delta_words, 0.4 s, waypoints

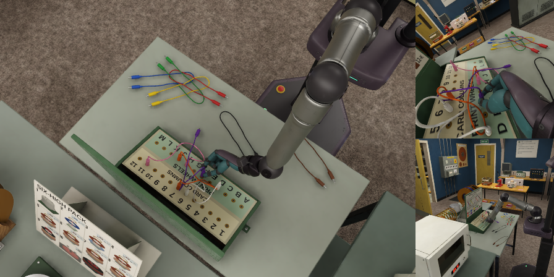R -16 1286 317, -73 53 -42, -40 17 90, 0, tips 16 37 124, 16 58 126, 7 45 63, -10 43 56, -22 42 51. Base. Camera 2192, -1 95 32, 100 1 0

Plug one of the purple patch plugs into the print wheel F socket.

R down 11 near 5 tipaway 3 cw 1 tipleft 1 open 1t501523491i504477490m500500500r500500500l500500500 B500500500
